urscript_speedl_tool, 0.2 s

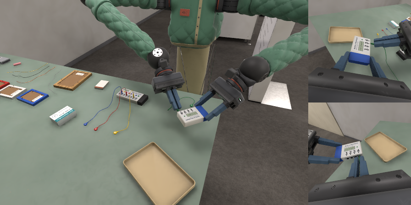R 66 420 503, 29 52 -80, -94 1 -34, 5. L 156 421 476, -76 58 -28, -34 0 94, 59. Camera 1352, -2 62 78, 100 3 0

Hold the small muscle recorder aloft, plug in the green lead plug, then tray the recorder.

speedl(in_tool([0.015, 0.000, 0.023, 0.00, 0.00, 0.00]), a=5) # right
rq_move(255) # right
speedl(in_tool([0.000, 0.000, 0.000, 0.00, 0.00, 0.00]), a=5) # left
rq_move(151) # left
